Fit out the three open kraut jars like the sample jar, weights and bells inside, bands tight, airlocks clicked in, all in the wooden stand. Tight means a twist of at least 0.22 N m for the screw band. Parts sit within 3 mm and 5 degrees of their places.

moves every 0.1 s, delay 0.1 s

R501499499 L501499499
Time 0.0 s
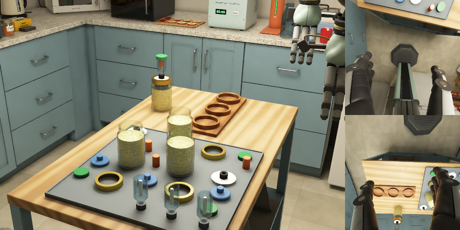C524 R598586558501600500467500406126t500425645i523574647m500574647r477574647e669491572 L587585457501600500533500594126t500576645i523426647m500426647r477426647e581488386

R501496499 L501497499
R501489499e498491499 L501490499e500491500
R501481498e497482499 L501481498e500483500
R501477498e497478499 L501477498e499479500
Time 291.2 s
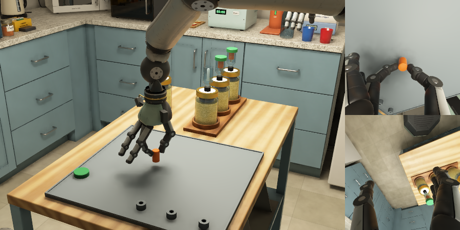C524 R616575621501600499432500426126t500425645i523574647m500574647r477574647e687480606 L488640505501600500586499551016t500518645i523407637m500484647r477408638e513522449

L508450511500503500500
L511448515500503500500
L514450519499503500500
L517454524499503500500
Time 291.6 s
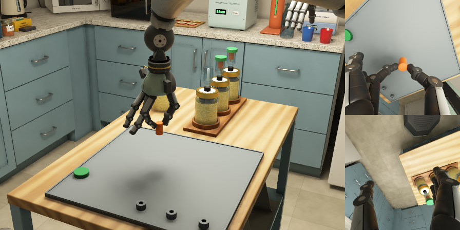C524 R616575621501600499432500426126t500425645i523574647m500574647r477574647e687480606 L491619509500600501588500547016t500518645i523413640m500484647r477411640e514512447

L518455530500504500500
L521461532500504499500e508478527
L523464535500503499500
L525469538500503500500
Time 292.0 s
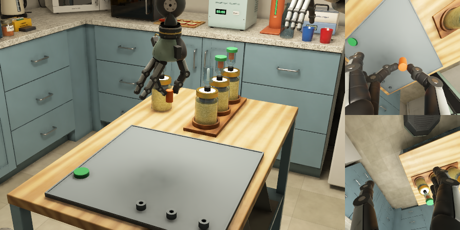C524 R616575621501600500432500426126t500425645i523574647m500574647r477574647e686480606 L498601522500600500591500542016t500518645i523413641m500484647r477410640e517502454

L526475540500503500500
L526479543500503500500
L527485545500504500500
L528491546500504500500e523489548
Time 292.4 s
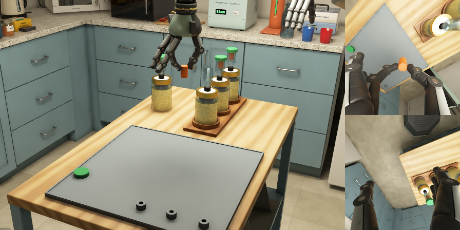C524 R616575621501600499432500426126t500425645i523574647m500574647r477574647e686479606 L509589539500600500592500538016t500518645i523413641m500484647r477410640e522496469

L528495546500503500500e526491549
L528497546500503500500
L527500544501503500500
L522503538501503500500
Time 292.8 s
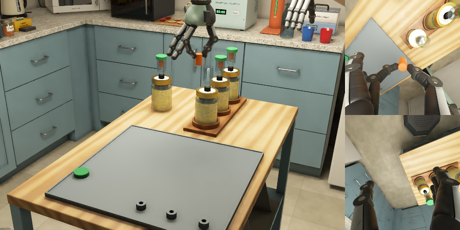C524 R616575621501600500432500426126t500425645i523574647m500574647r477574647e687479606 L521587560500600499594500533016t500518645i523413641m500484647r477410640e532493488

L517505529501503500500
L510508516
L505508506
L501506501
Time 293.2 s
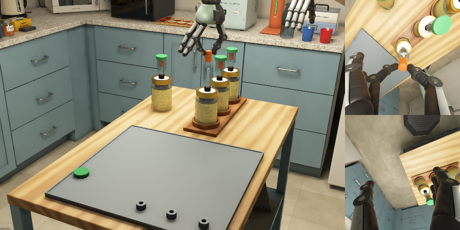C524 R616575621500600499432500426126t500425645i523574647m500574647r477574647e687479606 L529590574500600500595500530016t500518645i523413641m500484647r477410640e539496501

hold
hold
L501499498
hold
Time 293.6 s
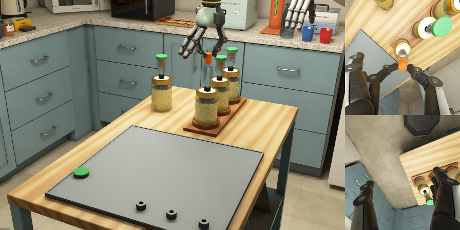C524 R616575621501600499432500426126t500425645i523574647m500574647r477574647e687479606 L529591574500600500595500530016t500518645i523413641m500484647r477410640e540497502

L501501497
L501504496
L500508497
L500510498
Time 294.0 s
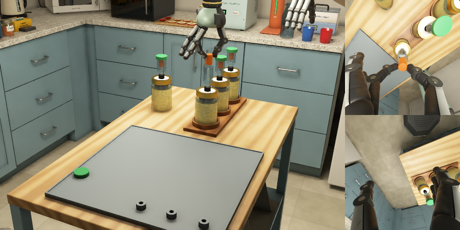C524 R616575621500600499432500426126t500425645i523574647m500574647r477574647e687479606 L529592574500600500595500530016t500518645i523413641m500484647r477410640e539498501

L500511498
L500509498
L500506498
L500503498
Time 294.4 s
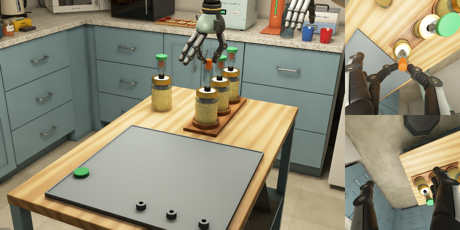C524 R616575621501600499432500426126t500425645i523574647m500574647r477574647e687479606 L529597574500600500595500530016t500518645i523413641m500484647r477410640e538500502

hold
hold
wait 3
L500499497
hold
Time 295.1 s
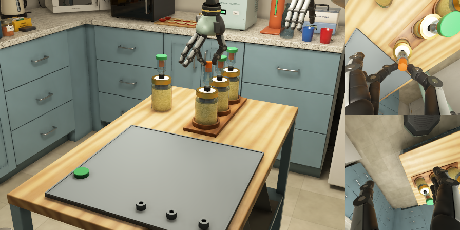C524 R616575621500600499432500426126t500425645i523574647m500574647r477574647e687479606 L529598574500600500595500530016t500518645i523413641m500484647r477410640e538501502

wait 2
Lt500498500m500504499r500498499
Lt500499500m500501500r500499500
Lt500501500m500499500
hold
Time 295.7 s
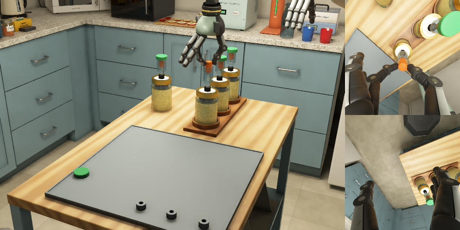C524 R616575621500600499432500426126t500425645i523574647m500574647r477574647e687479606 L529598574500600500595500530017t500519645i523413641m500484647r477410639e538501502

Lt500501500m500499500
Lt500502500m500499500
Lt500505500m500496500r500499499
Lt500504500i500499499r500498499
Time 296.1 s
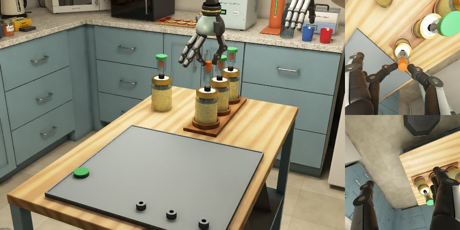C524 R616575621501600499432500426126t500425645i523574647m500574647r477574647e687479606 L529598574500600500595500530020t500520645i523413641m500482647r477411640e538501502

Lt500502500i500492495m500496500r500494495
Li500488492r500492494
Li500489492m500499499r500492494
Li500493494r500491493
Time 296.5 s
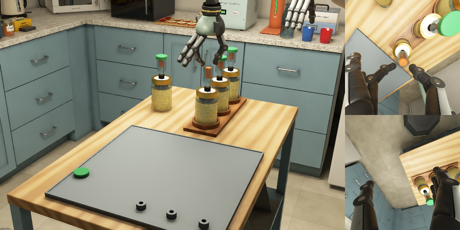C524 R616575621500600499432500426126t500425645i523574647m500574647r477574647e687479606 L529598574500600500595500530028t500524645i523406636m500478647r477408637e538501502

Li500496496r500493494
hold
L499497497t500503500i500498498m500497500
L497492495500499501500t500507500m500493500
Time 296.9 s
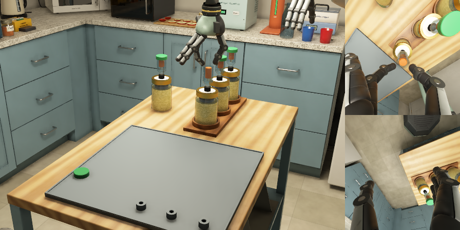C524 R616575621500600499432500426126t500425645i523574647m500574647r477574647e687479606 L529598574500600500595500530028t500524645i523402633m500478646r477399631e538501502

L491489490500497501500t500510500m500491500r500499499
L483490483501496500500t500511500i500497498m500490500
L473493474502494500500
L466495467502492501500i500496497
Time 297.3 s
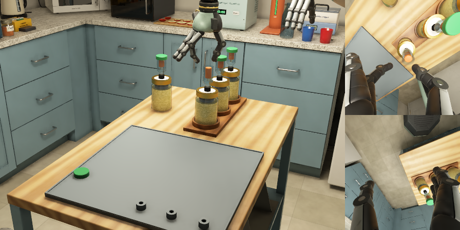C524 R616575621500600499432500426126t500425645i523574647m500574647r477574647e687479606 L525594570499600501594500533045t500532645i523404635m500469647r477398629e536498498

L461495464502490501500i500495496
L460496463502490501500
L460497462502490501500
L460498463502490501500
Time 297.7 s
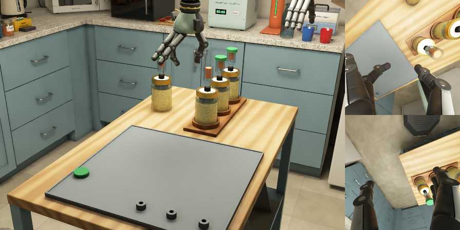C524 R616575621501600499432500426126t500425645i523574647m500574647r477574647e687479606 L508593556498600504589500546053t500536645i523398630m500466646r477398629e527497483

L460499462502490501500
L459499462502490502500
L460500462502490502500
L461502462502490502500
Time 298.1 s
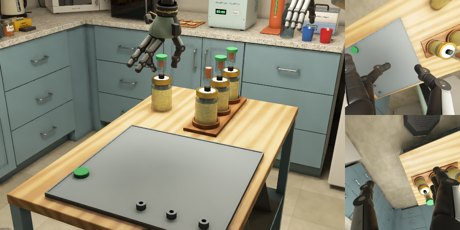C524 R616575621500600499432500426126t500425645i523574647m500574647r477574647e687479606 L490592540495600506581500559053t500536645i523397629m500466646r477398629e521498468

L461505463502490502500
L460508462502490502500
L462512464502490502500
L463516465502490502500e493519486
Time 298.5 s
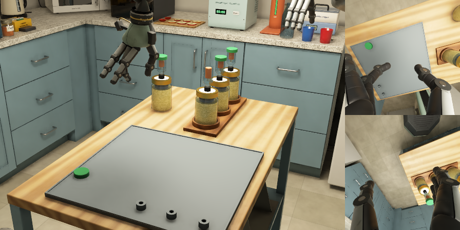C524 R616575621500600499432500426126t500425645i523574647m500574647r477574647e687479606 L473595524492599508571500570053t500536645i523397629m500466646r477398629e517501457

L465520465501490502500e493523489
L466524466501490503500e494522492
L467528468502490503500e495521495
L470531471502490503500
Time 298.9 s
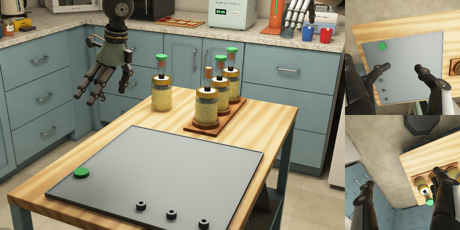C524 R616575621501600499432500426126t500425645i523574647m500574647r477574647e687480606 L456604509488599509560501580053t500536645i523397629m500466646r477398629e515509450

L473535473501490503500
L476540475501490503500
L479544479501490503500
L483547483501490503500
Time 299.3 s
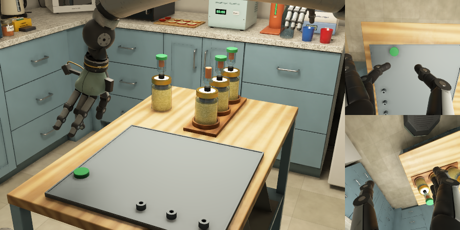C524 R616575621501600500432500426126t500425645i523574647m500574647r477574647e687479606 L444619498483598508547501588053t500536645i523397629m500466646r477398629e513520450

L489545489501491503500
L495541493501492503500
L498531497501494502500
L500521499501497501500
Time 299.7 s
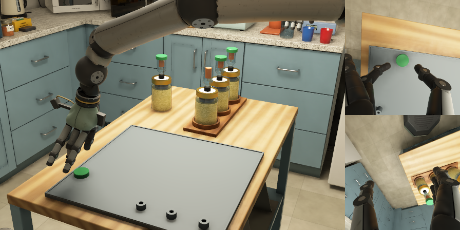C524 R616575621501600500432500426126t500425645i523574647m500574647r477574647e687479606 L438639492479598507534501594053t500536645i523397629m500466646r477398629e513534454

L502512500501498501500
hold
hold
hold
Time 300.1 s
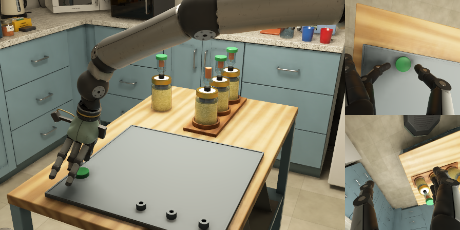C524 R616575621501600500432500426126t500425645i523574647m500574647r477574647e687479606 L438646492478597507531500595053t500536645i523397629m500466646r477398629e514539455

hold
hold
L502499500
L503499500
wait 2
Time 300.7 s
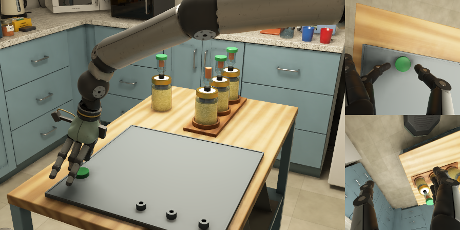C524 R616575621501600499432500426126t500425645i523574647m500574647r477574647e687479606 L438646492478597507531500595053t500536645i523397629m500466646r477398629e514538455

hold
L501500500
L501503501499501500500
L501507500
L501509500t500498500m500502500
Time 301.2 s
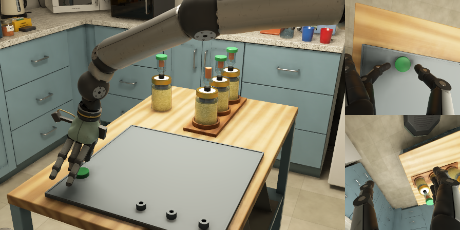C524 R616575621501600500432500426126t500425645i523574647m500574647r477574647e687479606 L438647492478597507531501595053t500536645i523397629m500466646r477398629e514539456

L501508499t500495500m500505500
L502507499t500495500
L502504499t500495500m500505500
L502502500t500494500m500505500
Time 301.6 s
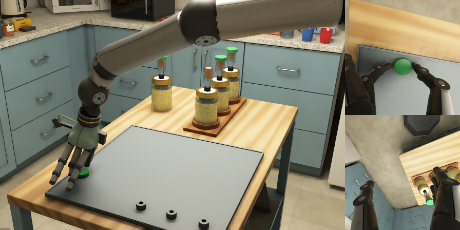C524 R616575621501600499432500426126t500425645i523574647m500574647r477574647e687479606 L437651492478597506532501595047t500533645i523397629m500469647r477398629e515543459

Lt500494500m500505500
Lt500494500m500505500
Lt500498499m500502499
Lt500495498i500502502m500507498r500503503
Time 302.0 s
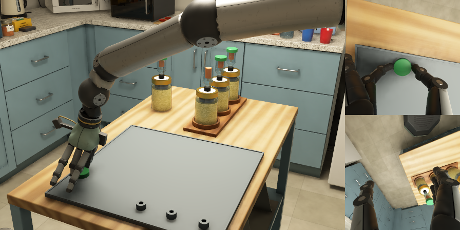C524 R616575621501600499432500426126t500425645i523574647m500574647r477574647e687479606 L438651492478597507532501595039t500529646i523397629m500473647r477398629e515543459

Li500506505m500509497r500506505
Lt500494499i500506505m500509498r500506505
L502498498i500506505r500506505
L502493498i500506505r500506505
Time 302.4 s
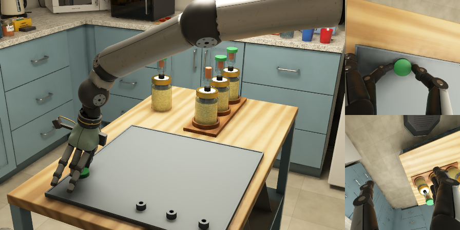C524 R616575621501600499432500426126t500425645i523574647m500574647r477574647e687479606 L438651492478597507532501595037t500529645i523403634m500474646r477403634e515543459

L502485500500501500500i500506505r500507505
L503473502500505500500t500496499i500503502m500505499r500504503
L505462503500508500500t500497499i500499499m500504499r500500499
L510455506500510500500r500499499
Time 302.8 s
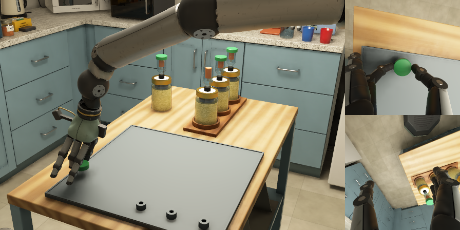C524 R616575621501600499432500426126t500425645i523574647m500574647r477574647e687479606 L438643493478597507536501593037t500529645i523408638m500473646r477409639e514538456

L514450511500512500500i500500499m500505499
L519450517500513500500i500501501r500501501
L523452521500513500500i500503502
L527457524500512499500t500496499m500506499r500502501
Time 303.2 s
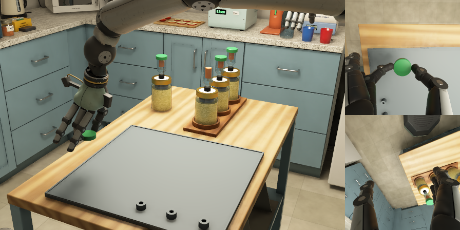C524 R616575621501600499432500426126t500425645i523574647m500574647r477574647e687479606 L443625498479597511550501587038t500529645i523407637m500473646r477408638e513523447

L530460527500512499500t500495499i500501500m500507499
L532465529500513499500i500502501r500502501
L534467531500513500500t500494499i500504502m500508498r500504502
L536471533500513500500t500495499i500506503m500507498r500505503
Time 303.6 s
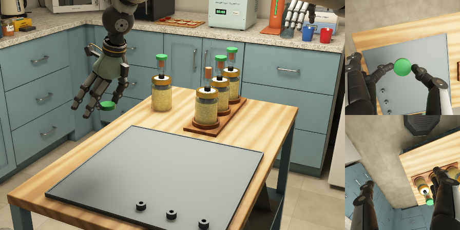C524 R616575621501600499432500426126t500425645i523574647m500574647r477574647e686479606 L457607511482597515567501574037t500529645i523410639m500473647r477411639e514512444

L538475534500513499500t500496499i500504502r500503502
L539479534500512499500t500497499i500499500m500505499r500499500
L539482534500512500500i500497499r500497498e504486518
L541485536500513500500i500497498r500497498
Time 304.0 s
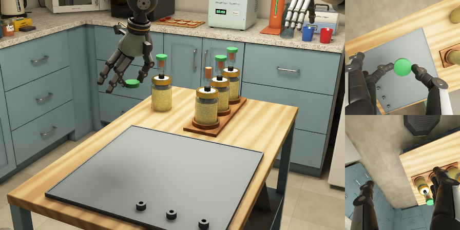C524 R616575621501600499432500426126t500425645i523574647m500574647r477574647e686479606 L471598524485597518578501562037t500529645i523414641m500473646r477414641e516505447

L541489535500513499500i500498498r500497498
L542492536500513499500
L542494535500513500500
L542497535500512500500
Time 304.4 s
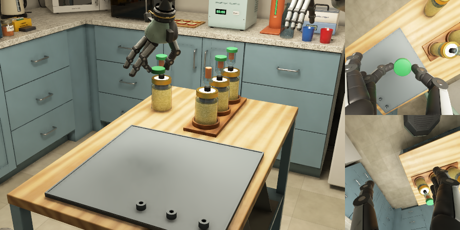C524 R616575621501600499432500426126t500425645i523574647m500574647r477574647e686479606 L491592542490597521590500543038t500529645i523411639m500473646r477410639e517501456

L542499535501512499500
L542499535501513499500
L542499534500513500500
L542500533500512500500e513496534
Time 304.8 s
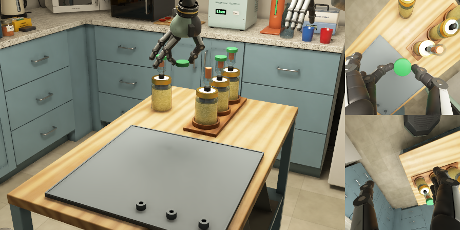C524 R616575621501600499432500426126t500425645i523574647m500574647r477574647e686479606 L507592556494597523596500528038t500529645i523410638m500473646r477410639e520499468

L542501532501512500500
L536502528501511500500
L527505521500508500500
L517508512500505500500
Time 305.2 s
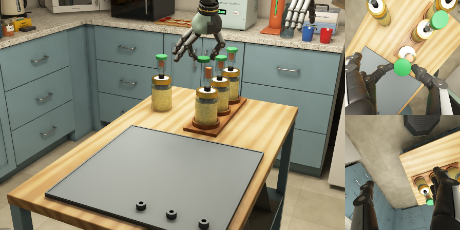C524 R616575621500600499432500426126t500425645i523574647m500574647r477574647e687480606 L526593571498597523600500509038t500529645i523410638m500473646r477410639e525498481

L509509505501503500500
L503506500
hold
L500499498
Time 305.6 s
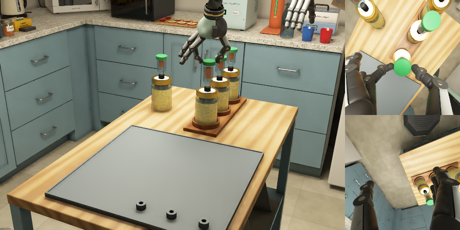C524 R616575621501600499432500426126t500425645i523574647m500574647r477574647e687480606 L529596574499597524600500505038t500529645i523410638m500473646r477410639e527500485

hold
hold
hold
L499500498
hold
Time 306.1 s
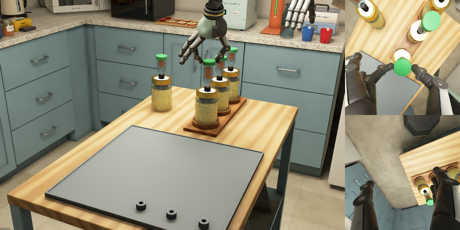C524 R616575621500600499432500426126t500425645i523574647m500574647r477574647e687480606 L529596574499597524600500505038t500529645i523410638m500473646r477410639e527500485

hold
L500499498
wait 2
L500501499499500500500
L501503500
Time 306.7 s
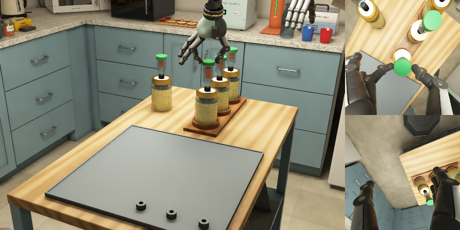C524 R616575621501600499432500426126t500425645i523574647m500574647r477574647e687480606 L529596574499597524600500505038t500529645i523410638m500473646r477410639e527500485

L501506500
L500507499
L500506498
L500505498t500497500i500499500m500504499
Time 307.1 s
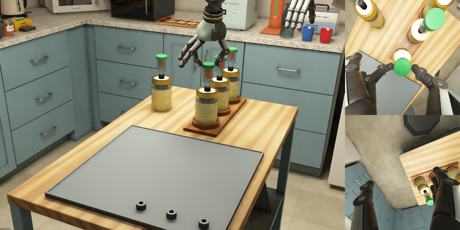C524 R616575621500600499432500426126t500425645i523574647m500574647r477574647e687480606 L529599574499597523600500505038t500529645i523410638m500473646r477410639e527502487

L500503498t500499500m500501500
L500501498t500501500i500501500m500499500
Li500501500
Lt500501500m500499500
Lt500501500m500499500
Lt500503500m500497500
Lt500505500i500496498m500495500r500496497
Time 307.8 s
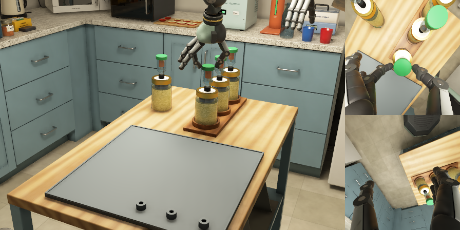C524 R616575621500600499432500426126t500425645i523574647m500574647r477574647e687480606 L529601574499597523600500505041t500531645i523410638m500471647r477410639e527503487

Lt500504500i500492495r500492494
Li500491494r500490493
L501498499i500492494r500492494
L501493499r500495496
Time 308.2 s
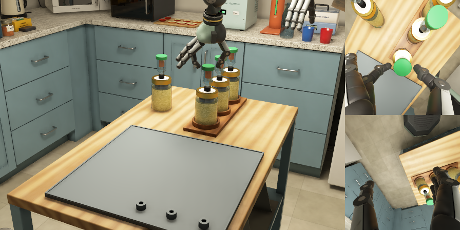C524 R616575621501600499432500426126t500425645i523574647m500574647r477574647e687480606 L529601574499597523600500505049t500534645i523403634m500467647r477403634e527503487

L501487497t500503500i500497497m500497500
L502481494500499500500t500506500m500494500r500497498
L505479489500497500500t500509500m500491500
L510480481500496500500t500508500
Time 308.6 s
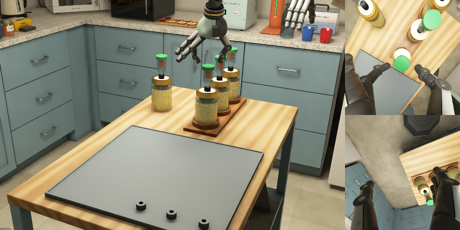C524 R616575621501600499432500426126t500425645i523574647m500574647r477574647e687480606 L530595573498597523600500506057t500538645i523398630m500463647r477399630e527500485

L513486472500495500500m500495500r500499499
L514491464500494500500
L511497461500495500500
L508502465500495499500
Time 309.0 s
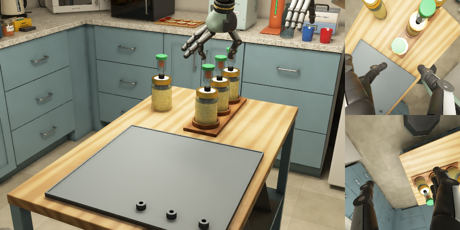C524 R616575621500600499432500426126t500425645i523574647m500574647r477574647e687480606 L535589561496597523599500514069t500544645i523398629m500457647r477397629e524495476

L505504472499496499500
L503505482499497500500
L502505489
hold
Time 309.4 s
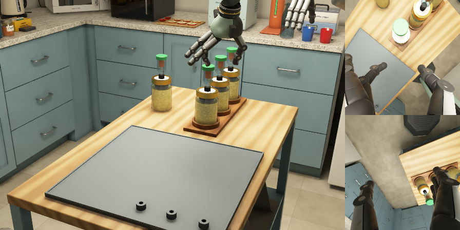C524 R616575621501600499432500426126t500425645i523574647m500574647r477574647e686480606 L537591551495597523598500520069t500544645i523398629m500457647r477397629e521496467

hold
hold
hold
hold
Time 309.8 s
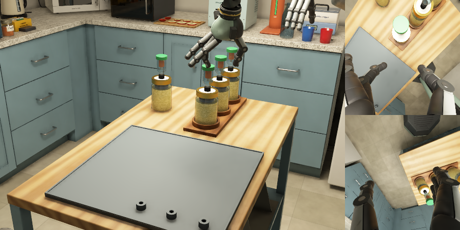C524 R616575621501600499432500426126t500425645i523574647m500574647r477574647e686480606 L537592550495597522598500520069t500544645i523398629m500457647r477397629e521496466

hold
hold
hold
hold
